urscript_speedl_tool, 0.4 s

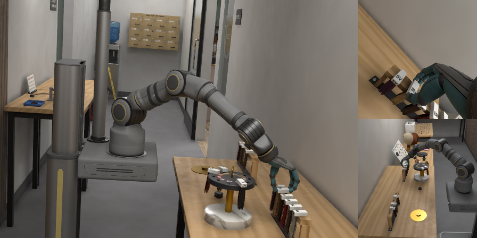R 360 470 1408, 9 100 1, 99 -9 7, 31, tips 13 17 104, 18 61 105, 3 61 106. Base. Camera 594, 2 19 98, 100 -8 0

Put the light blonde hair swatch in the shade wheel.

speedl(in_tool([0.007, -0.034, -0.143, 0.02, -0.06, 0.61]), a=5)
rq_move(204)
set_thumb([0.000, 0.004, -0.001])
set_index([-0.002, -0.008, -0.001])
set_middle([0.000, -0.003, -0.001])
set_base([0.000, 0.000, 0.000])
